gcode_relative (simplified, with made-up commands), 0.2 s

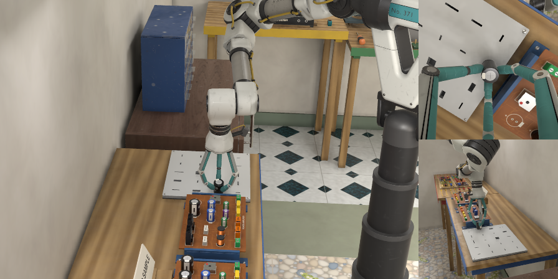R 284 -414 34, -14 -13 -98, 69 69 -19, 21, tips 0 -15 196, 12 15 200, -14 8 200. Base. Camera 1445 789 1033, -61 -65 -45, -74 67 2

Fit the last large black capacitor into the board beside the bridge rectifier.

G91 G1 X-3.9 Y-3.5 Z-0.3 A4.7 B-5.0 C-0.1 S53.0
M100 (index) -1.0 -1.0 -1.1
M100 (middle) 0.9 0.0 0.0
M100 (base) 0.2 0.2 0.0
